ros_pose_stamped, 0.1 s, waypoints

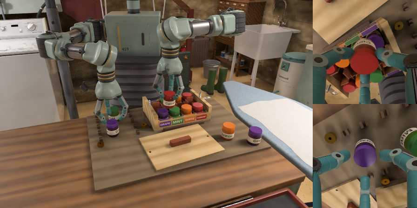R 548 -37 99, 0 0 -100, -82 57 0, 54, tips 0 -35 146, 30 17 146, -30 18 146. L 480 182 162, 0 0 -100, 33 -94 0, 39, tips 0 27 146, 24 -14 146, -23 -13 146. Base. Camera 1283 168 549, -88 -4 -47, -4 100 -1
right_pose: {position: {x: 0.5476, y: -0.0365, z: 0.0994}, orientation: {x: -0.466, y: 0.885, z: -0.001, w: 0.001}}
right_gripper: {position: 0.0538}
right_thumb: {thumb_x: 0.0000, thumb_y: -0.0351, thumb_z: 0.1461}
right_index: {index_x: 0.0301, index_y: 0.0174, index_z: 0.1463}
right_middle: {middle_x: -0.0301, middle_y: 0.0177, middle_z: 0.1462}
left_pose: {position: {x: 0.4799, y: 0.1822, z: 0.1622}, orientation: {x: 0.985, y: 0.170, z: 0.002, w: 0.002}}
left_gripper: {position: 0.0387}
left_thumb: {thumb_x: 0.0000, thumb_y: 0.0274, thumb_z: 0.1462}
left_index: {index_x: 0.0243, index_y: -0.0142, index_z: 0.1464}
left_middle: {middle_x: -0.0230, middle_y: -0.0131, middle_z: 0.1460}
base: {forward: 0.0000, left: 0.0000, turn_left: 0.000}

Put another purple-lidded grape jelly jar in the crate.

right_pose: {position: {x: 0.5477, y: -0.0364, z: 0.0996}, orientation: {x: -0.467, y: 0.884, z: 0.001, w: -0.001}}
right_gripper: {position: 0.0536}
right_thumb: {thumb_x: 0.0000, thumb_y: -0.0352, thumb_z: 0.1461}
right_index: {index_x: 0.0293, index_y: 0.0169, index_z: 0.1462}
right_middle: {middle_x: -0.0302, middle_y: 0.0176, middle_z: 0.1461}
left_pose: {position: {x: 0.4161, y: 0.2435, z: 0.1645}, orientation: {x: 0.985, y: 0.171, z: -0.002, w: 0.001}}
left_gripper: {position: 0.0243}
left_thumb: {thumb_x: 0.0000, thumb_y: 0.0174, thumb_z: 0.1426}
left_index: {index_x: 0.0111, index_y: -0.0063, index_z: 0.1408}
left_middle: {middle_x: -0.0109, middle_y: -0.0063, middle_z: 0.1408}
base: {forward: 0.0000, left: 0.0000, turn_left: -0.001}
